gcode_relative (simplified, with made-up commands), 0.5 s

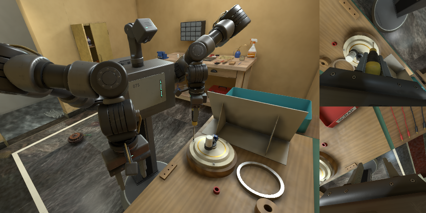R 490 -271 248, 0 0 -100, 0 -100 0, 56. L 352 117 231, 0 1 -100, -76 65 0, 29. Base. Camera 787 -345 634, -75 46 -48, 56 83 -7

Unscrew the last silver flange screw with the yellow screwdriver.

T2 G91 G1 X-2.7 Y1.2 Z0.1 A-0.1 B-0.3 C60.0 S0.0
